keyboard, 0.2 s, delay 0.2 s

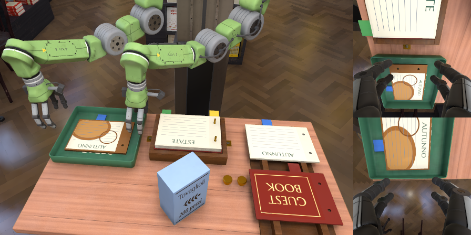R -450 648 686, 9 100 -1, -8 -1 -100, 88, tips 19 -54 147, 18 50 147, -18 52 147, -18 -51 147. L -140 646 660, -8 100 1, -9 0 -100, 89, tips 18 55 147, 18 -50 147, -18 -51 147, -18 50 147. Base. Camera 1609, 0 69 72, 100 0 0

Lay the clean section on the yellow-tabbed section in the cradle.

R> r2 w1 x7 thumb 0 2 -1 index 0 13 0 middle 0 13 0 ring 0 -13 0 L> d1 r2 x16 thumb 0 -5 0 index 0 -2 0 ring 0 2 0
